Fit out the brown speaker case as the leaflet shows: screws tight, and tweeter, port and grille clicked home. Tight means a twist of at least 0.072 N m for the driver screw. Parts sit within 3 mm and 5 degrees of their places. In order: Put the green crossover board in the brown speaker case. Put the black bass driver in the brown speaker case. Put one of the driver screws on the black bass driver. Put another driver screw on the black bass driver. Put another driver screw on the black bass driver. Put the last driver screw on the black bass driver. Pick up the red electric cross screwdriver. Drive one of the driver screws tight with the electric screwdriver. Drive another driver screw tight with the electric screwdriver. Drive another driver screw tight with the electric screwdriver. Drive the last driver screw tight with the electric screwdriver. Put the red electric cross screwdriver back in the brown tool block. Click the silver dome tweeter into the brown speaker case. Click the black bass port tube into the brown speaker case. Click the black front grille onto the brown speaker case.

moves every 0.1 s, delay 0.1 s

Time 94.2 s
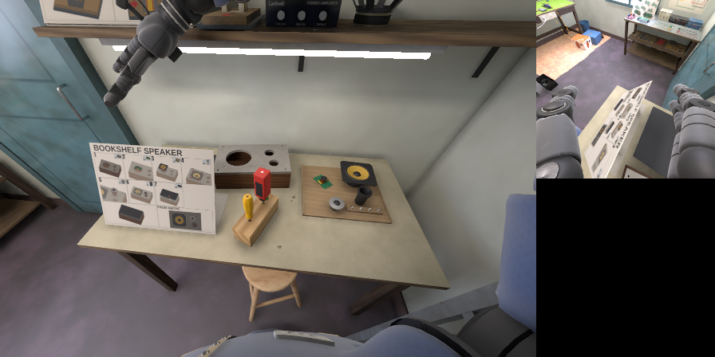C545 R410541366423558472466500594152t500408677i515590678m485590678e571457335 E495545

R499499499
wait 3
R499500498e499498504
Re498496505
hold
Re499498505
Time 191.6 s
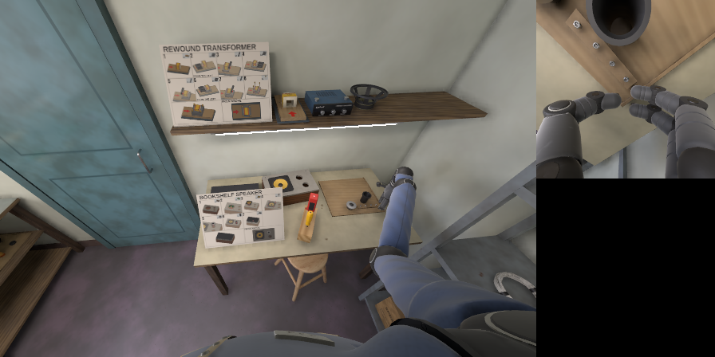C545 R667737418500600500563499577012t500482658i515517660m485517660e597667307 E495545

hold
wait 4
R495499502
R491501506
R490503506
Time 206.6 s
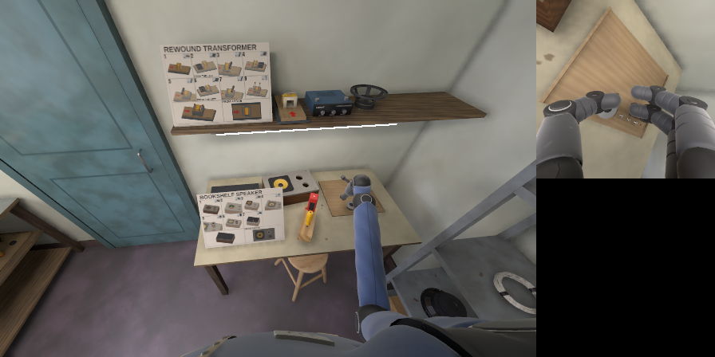C545 R618713426522583551572451549012t500482659i515517660m485516660e579689268 E495545

R550503485485500502500
R550504487483500504500
R550507490482500505500
R547512493483500507500
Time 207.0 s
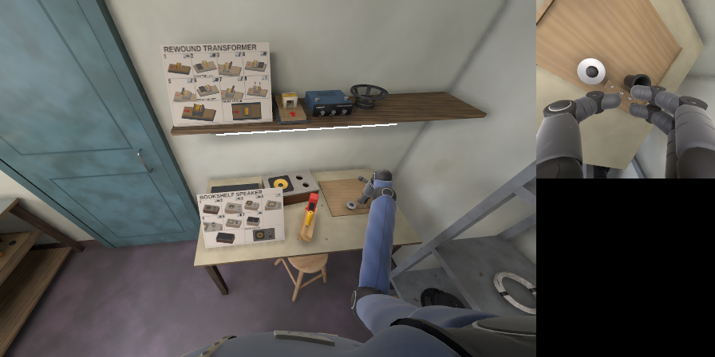C545 R640717420517593531574467558012t500482659i515517660m485516660e578686280 E495545

R541518495483500507500
R532525497484500508500
R522529498486500508500
R511528498490499506500
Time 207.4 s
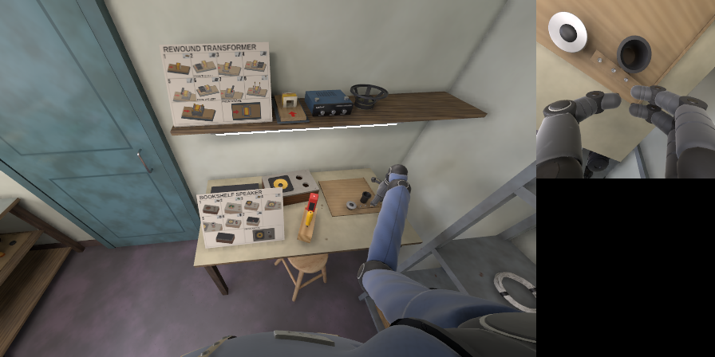C545 R656727417505600508576491564012t500482659i515517660m485516660e586677298 E495545

R505522498494499503500
R501514499
R500506499
hold
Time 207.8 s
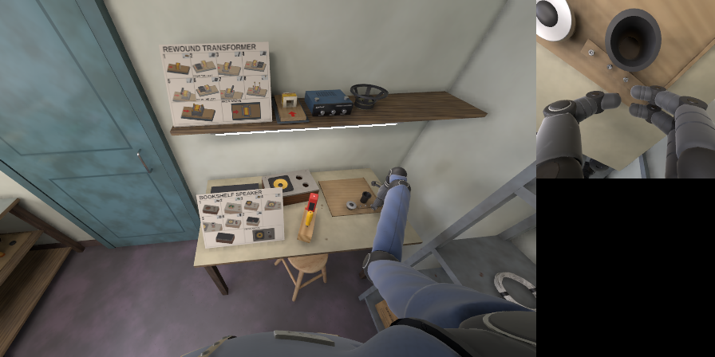C546 R658737416500600500576500565012t500482659i515517660m485516660e592671304 E495545

R499499499500500500500
hold
hold
hold
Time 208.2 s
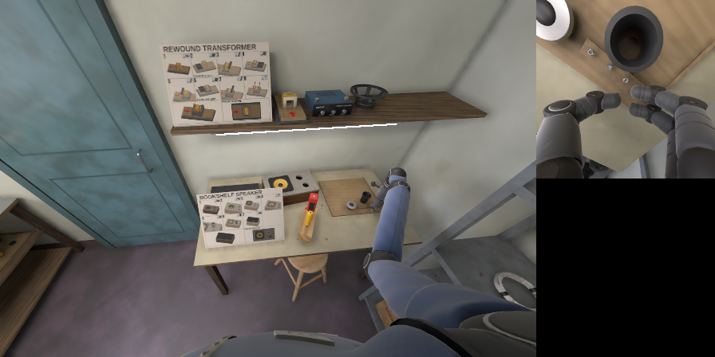C545 R658737416500600500576500565012t500482659i515517660m485516660e592671304 E495545

hold
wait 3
R494499505
R490501509
R492505507
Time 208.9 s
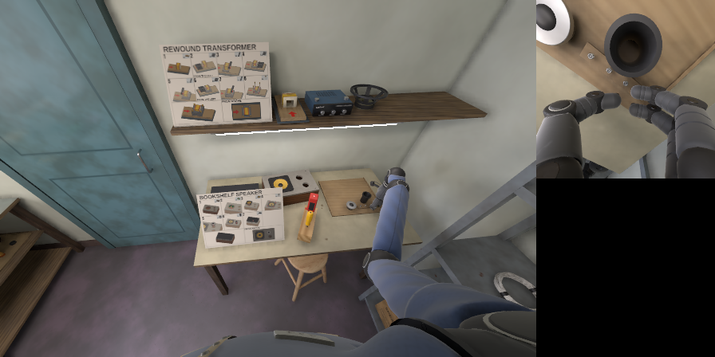C545 R657738418500600500576500565012t500482659i515517660m485516660e592671305 E495545

R496508503
R498508501
R499507499
R499504499
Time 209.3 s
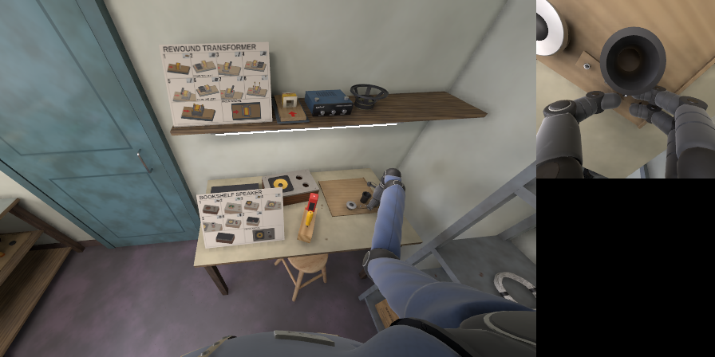C545 R655742420500600500576500565012t500482659i515517660m485516660e592670306 E495545

hold
R499500499
hold
Rm500501501
Ri500501500
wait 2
R499499499t500505501i500496501m500496501
R499498499
